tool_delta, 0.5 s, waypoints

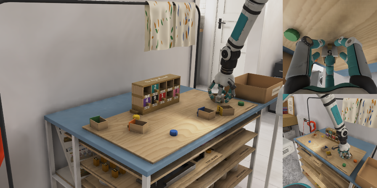R 418 446 1396, -4 97 25, -70 -20 68, 48, tips 0 -35 146, 33 -11 146, 23 33 147, 12 -17 93, -39 -13 147. Base. Camera 487, 0 30 96, 100 -1 0

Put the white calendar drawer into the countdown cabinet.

R500501500500500500493t500500499i501500500m494491500r500500500l509503500 B500500500
